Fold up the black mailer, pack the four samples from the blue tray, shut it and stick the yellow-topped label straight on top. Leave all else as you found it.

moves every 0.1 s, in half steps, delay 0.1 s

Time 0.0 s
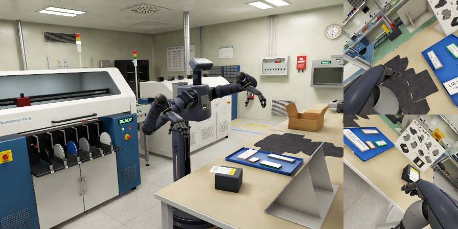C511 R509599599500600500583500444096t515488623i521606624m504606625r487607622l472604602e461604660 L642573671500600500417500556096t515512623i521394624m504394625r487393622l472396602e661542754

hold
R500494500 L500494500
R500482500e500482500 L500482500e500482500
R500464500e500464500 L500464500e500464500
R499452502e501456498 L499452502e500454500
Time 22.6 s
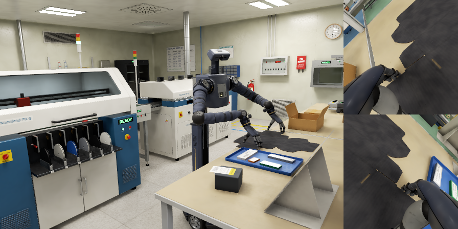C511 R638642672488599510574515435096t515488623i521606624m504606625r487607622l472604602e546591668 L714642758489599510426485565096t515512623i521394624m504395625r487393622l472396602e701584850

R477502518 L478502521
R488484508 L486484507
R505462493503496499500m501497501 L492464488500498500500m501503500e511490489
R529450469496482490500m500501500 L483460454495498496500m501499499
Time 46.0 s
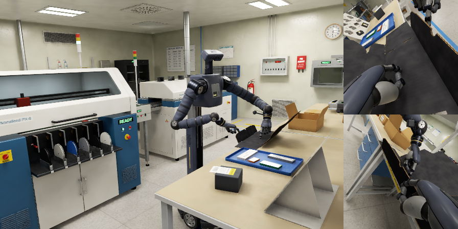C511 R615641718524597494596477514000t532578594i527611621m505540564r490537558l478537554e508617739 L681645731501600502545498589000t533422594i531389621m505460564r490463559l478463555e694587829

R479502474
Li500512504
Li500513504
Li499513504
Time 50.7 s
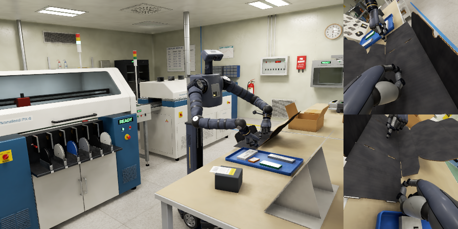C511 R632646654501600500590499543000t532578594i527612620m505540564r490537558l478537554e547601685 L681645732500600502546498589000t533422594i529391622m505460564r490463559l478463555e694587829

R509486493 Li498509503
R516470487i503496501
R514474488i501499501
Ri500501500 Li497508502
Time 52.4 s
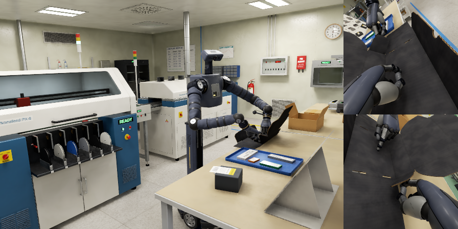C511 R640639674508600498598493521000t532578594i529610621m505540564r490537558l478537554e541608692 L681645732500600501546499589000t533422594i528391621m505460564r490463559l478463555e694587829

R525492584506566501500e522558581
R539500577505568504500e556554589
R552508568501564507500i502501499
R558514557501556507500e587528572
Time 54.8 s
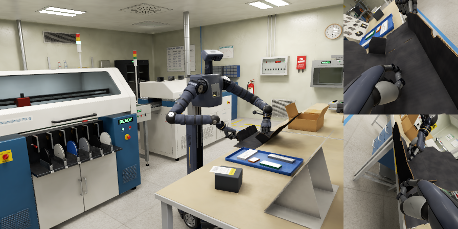C511 R611643692519597486592488538000t533578594i529610621m505540564r490537558l478537554e503597700 L681645732501600502546498589000t533422594i529390621m505460564r490463559l478463555e694587829

R590476488523452523500e660536451
R589482510518448523500e662518456
R582488526511448520500i500501500
R560498543506458518500 Li498504501
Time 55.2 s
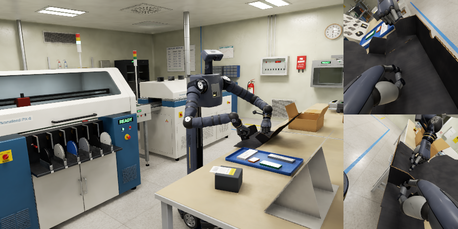C511 R629639690504600504576494565000t533578594i529609621m505540564r490537558l478537554e536603688 L681645732501600501546498589000t533422594i529391622m505460564r490463559l478463555e694587829

R539506551502472516500i500502500
R519514552498482514500
R505514539498490510500i500502499
R495498491498502499500i500503499
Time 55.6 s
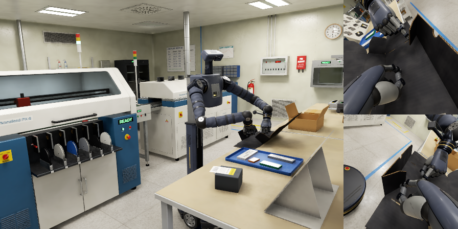C511 R637639701489599506558502582000t533578594i529609622m505540564r490537558l478537554e555604687 L681645732500600502546498589000t533422594i529390621m505460564r490463559l478463555e694587829

R485482444499514487500 Li498505502
R460486426500528478500
R435498433505538478500i500499500
R416508442512542481500i500498500
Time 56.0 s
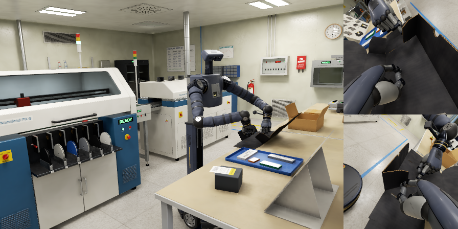C511 R634637693497600505565498576000t533578594i528612621m505540564r490537558l478537554e546603686 L681645732500600502546499589000t533422594i529390621m505460564r490463559l478463555e694587829

R407518447518544484500
R403524452524546489500 Li498505502
R407524458527542494500
R444516474517526496500
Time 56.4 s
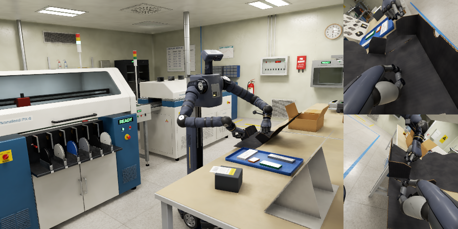C511 R614640682513598517585480548000t533578594i528610621m505540564r490537558l478537554e518600692 L681645732500600502546498589000t533422594i529390621m505460564r490463559l478463555e694587829

R482506490
hold
hold
Li498505501
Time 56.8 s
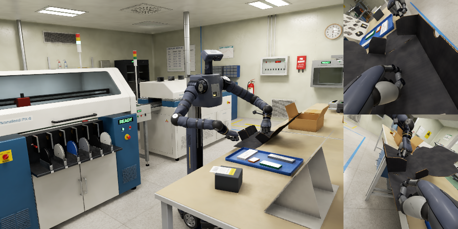C511 R607642679517596522590475537000t533578594i528610621m505540564r490537558l478537554e510598696 L681645732500600502546498589000t533422594i529390622m505460564r490463559l478463555e694587829

hold
R501504498
hold
Li498506502
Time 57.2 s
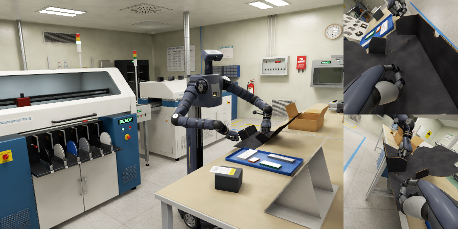C511 R607642679517596522590476537000t533578594i528610621m505540564r490537558l478537554e510598696 L681645732500600502546498589000t533422594i529390621m505460564r490463559l478463555e694587829

hold
hold
R480510491514518497500 Li498507503
R458520486529534493500
R452524486533540490500
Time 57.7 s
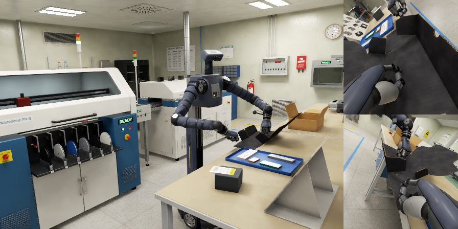C511 R605643679519595525591474531000t533578594i528610621m505540564r490537558l478537554e508599697 L681645732500600502546498589000t533422594i529390621m505460564r490463559l478463555e694587829

R453524487532540492500 Li498506502
R457524488534538493500 Li498506502
R463526489536536491500
R475538492541528491500
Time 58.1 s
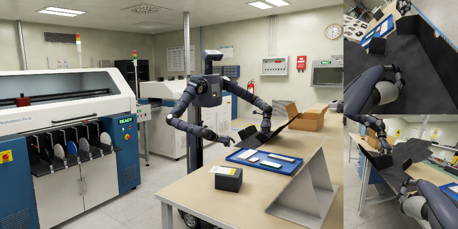C511 R595647677535585540593464495000t533578594i528610621m505540564r490537558l478537554e500601709 L681645732500600502546498589000t533422594i529391621m505460564r490463559l478463555e694587829

R487550495544520493500
R507558503542512494500 Li499506502
R523558516535506493500 Li499505502
R538548534519502495500
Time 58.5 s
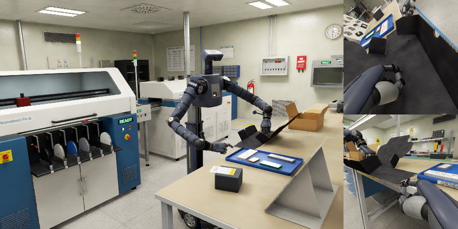C511 R592656677548567557588464468000t533578594i528610621m505540564r490537558l478537554e505608714 L681645732500600502546498589000t533422594i528391621m505460564r490463559l478463555e694587829

R545532543
R534494532499500502500
R518458514497498501500
R512444492487490499500
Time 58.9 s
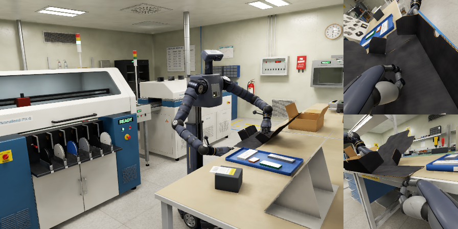C511 R600662685550560562587465464000t533578594i528610621m505540564r490537558l478537554e510613718 L681645732500600501546498589000t533422594i529390621m505460564r490463559l478463555e694587829

R518444479476482494500
R520450474468476493500i501499500
R521458476463472491500
R521462481460470487500i501500500 Li498505502
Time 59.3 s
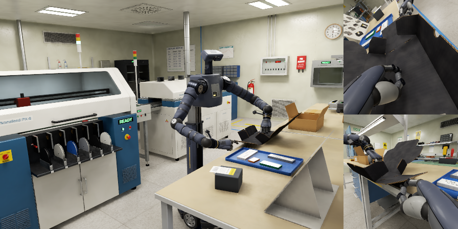C511 R603650682545569557589458481000t533578594i528609621m505540564r490537558l478537554e509610712 L681645732500600502546498589000t533422594i529390622m505460564r490463559l478463555e694587829

R520460484461470485500
R523458488459472485500
R528456495460474483500i500501500
R538448508461480484500i500502500e506490481
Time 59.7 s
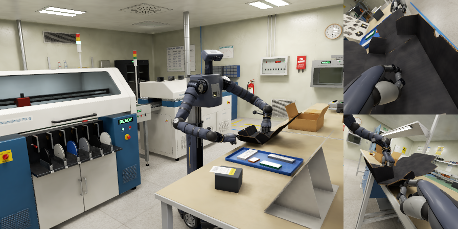C511 R607641678541580543584448515000t533578594i529608622m505540564r490537558l478537554e513608705 L681645732500600502546498589000t533422594i529390622m505460564r490463559l478463555e694587829

R550444521464486487500
R558448538472494495500 Li498505501
R566458550481500503500i500503499
R567472557489500511500
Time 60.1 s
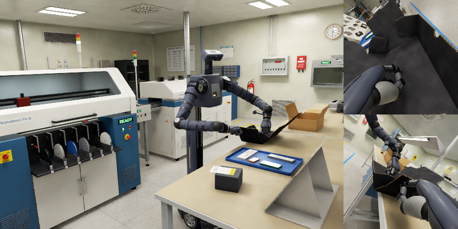C511 R618630682544586526577449538000t533578594i529609622m505540564r490537558l478537554e515606701 L681645732501600502546498589000t533422594i529390622m505460564r490463559l478463555e694587829

R566486559492496514500
R564498560491496516500i501503498
R554504558490500518500i501503498 Li498506502
R533504536493502512500i500502499
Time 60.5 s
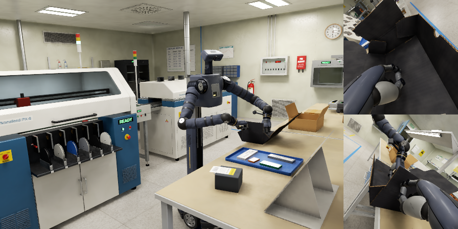C511 R631626695535592519580460544000t533578594i529611621m505540564r490537558l478537554e524607697 L681645732501600502546498589000t533422594i529390621m505460564r490463559l478463555e694587829

R508502508498500504500i500502499
R477500477503500497500 Li498506503
R452500455506504492500
R442500447505504489500i501500500
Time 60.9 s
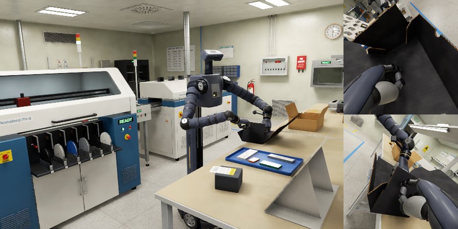C511 R633626698531593517582464544000t533578594i528612620m505540564r490537558l478537554e525607696 L681645732500600502546498589000t533422594i529390621m505460564r490463559l478463555e694587829

R443502445505504489500i501499500
R446508449506506492500
R450516453504508495500i500499501 Li498505502
R452522455502508496500
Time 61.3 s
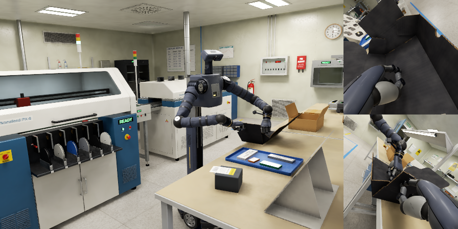C511 R620626687540590519581456539000t533578594i529610621m505540564r490537558l478537554e513603699 L681645732500600502546498589000t533422594i529391622m505460564r490463559l478463555e694587829

R451516451500508500500 Li499505501
R450484439495506513500 Li499504501
R455454433490502524500 Li499505501
R474462454494500519500
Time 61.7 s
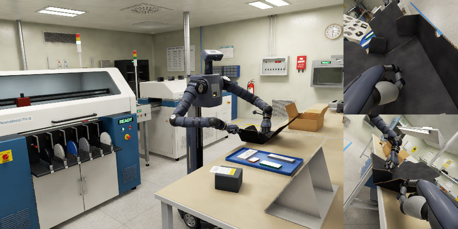C511 R609627675539591516584458535000t533578594i529610622m505540564r490537558l478537554e506599699 L681645732500600502546498589000t533422594i529390621m505460564r490463559l478463555e694587829

hold
hold
Li498506502
hold
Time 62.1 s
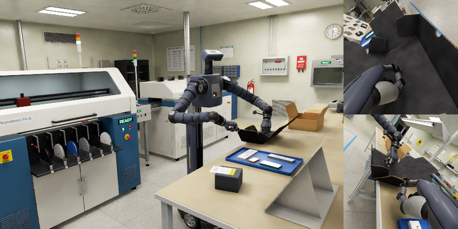C511 R605623670531594513587466536000t533578594i529610622m505540564r490537558l478537554e505593694 L681645732500600502546498589000t533422594i529390621m505460564r490463559l478463555e694587829

Li498506503
R518478499497496507500 L504500506i498506503
R546438500491490520500e549478445 L507470509
R569424512486488527500e586490436 L513442516
R586450539487490525500e604506451 L523432534500496500500i501498499
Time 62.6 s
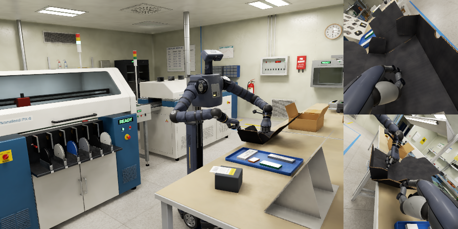C511 R609616670524596512588473540000t533578594i529610622m505540564r490537558l478537554e510591688 L681642733501600504546496589000t533422594i527395623m505460564r490463559l478463555e695586830

R594484566489492521500 L534442558495492502500i502495498
R595504577490492518500 L544460582490488502500
R590518580492494514500 L550478593490486504500e494466606
R582530574493498510500 L557488591491486505500e488462599
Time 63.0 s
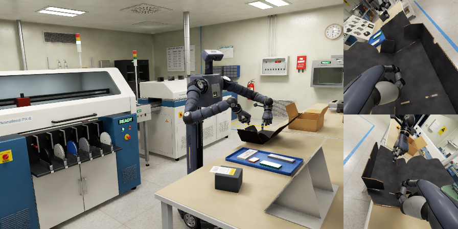C511 R628611681506600504588492548000t533578594i529610622m505540564r490537558l478537554e534593680 L688630744501600500541500591000t533422594i529391622m505460564r490463559l478463555e697579844

R571540569494500508500 L560492584496486505500e486462585
R555550560495504507500 L565498571502484501500
R541558552497508503500 L571506563504482500500
R533564549499510502500 L573508557507484499500
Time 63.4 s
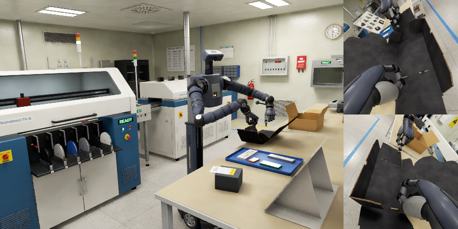C511 R644620696498600500588502548000t533578594i529610622m505540564r490537558l478537554e551599683 L702628763499600496530504595000t533422594i529391622m505460564r490463559l478463555e694571863

R532566548499510502500 L561508546507486499500
R533566549497510503500 L531504524
R530562543497508501500 L508500506
R518556529500506500500 L500500500501500498500
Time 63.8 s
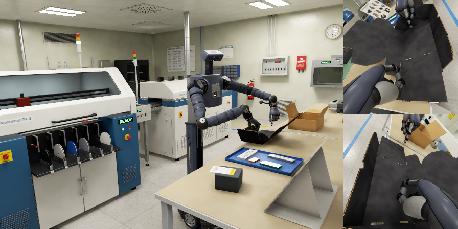C511 R651634707496600498591505541000t533578594i529610622m505540564r490537558l478537554e557606691 L714630773499600500520501598000t533422594i529391622m505460564r490463559l478463555e693568868

R510548517500504500500
R505542509
R503532503
R497526501
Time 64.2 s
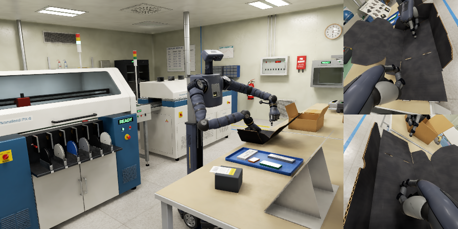C511 R655644712496600498592504538000t533578594i529610621m505540564r490537558l478537554e558610695 L714630773500600500520500598000t533422594i529391622m505460564r490463559l478463555e693568868

R497522501i499499500
hold
Ri499497501 L505502498
hold
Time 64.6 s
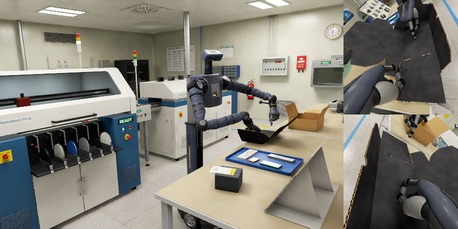C511 R655645712499600500593501538000t533578594i529612620m505540564r490537558l478537554e557611696 L713629773500600500520500598000t533422594i529391622m505460564r490463559l478463555e693568868

Ri499497501
L505502498
Ri500496502 L506502496
hold
hold
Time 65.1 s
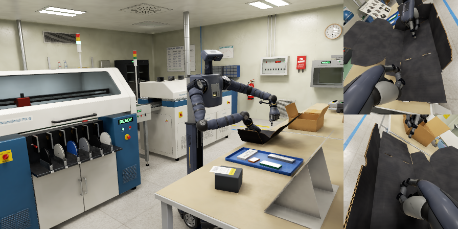C511 R655645712499600500592501538000t533578594i529611620m505540564r490537558l478537554e557611696 L714629772500600500520500598000t533422594i529391622m505460564r490463559l478463555e693568867

hold
Ri499496502
Le494518499
Ri499495502 Le487534499
Le486538498
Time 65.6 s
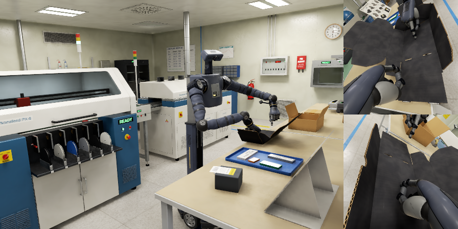C511 R655645712499600500593501538000t533578594i529611621m505540564r490537558l478537554e557611696 L714629772500600500520500598000t533422594i529391622m505460564r490463559l478463555e692570867

Le486538496
R498520499 Le483544493
Le482546490
Le481546488
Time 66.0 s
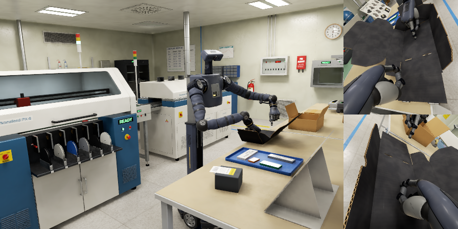C511 R655645712499600500592500538000t533578594i529610621m505540564r490537558l478537554e557611696 L714629772500600500520500598000t533422594i529391622m505460564r490463559l478463555e689579867

Le478550484
Le476552481
Le475552476
Le482536481
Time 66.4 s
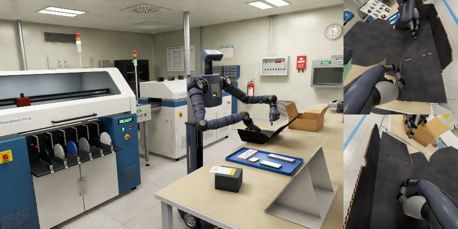C511 R655645712500600500592500538000t533578594i529610621m505540564r490537558l478537554e557611696 L714629772500600500520500598000t533422594i529391622m505460564r490463559l478463555e684589864

Ri500495501
hold
hold
Ri499494502
L505502498
